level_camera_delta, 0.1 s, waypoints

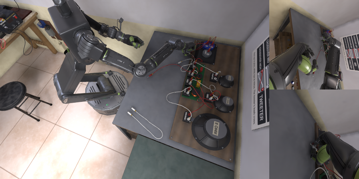R 345 807 711, 43 88 -20, 66 -16 73, 0, tips 17 35 106, 19 56 107, 7 44 64, -10 41 57, -21 41 52. L -12 675 691, 66 11 -74, -60 -51 -62, 4, tips 17 -33 107, 18 -61 108, 7 -43 74, -10 -40 66, -21 -40 59. Base. Camera 807, -8 88 46, 100 9 0

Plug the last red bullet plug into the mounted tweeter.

R500540500500499501501t501509496i501493497m500501499r500500500l500500499 L498498500500500500499t500501500i500500500m500500499l501500499 B500500500
